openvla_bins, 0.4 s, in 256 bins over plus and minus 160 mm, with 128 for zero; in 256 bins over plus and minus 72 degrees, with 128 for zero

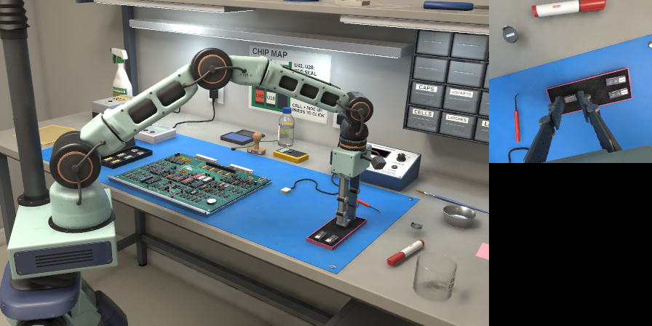R 260 131 1323, -1 93 36, -61 28 -74, 36. Base. Camera 617, 1 -94 -35

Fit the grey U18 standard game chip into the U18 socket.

128 124 127 128 128 128 56 128 128 128
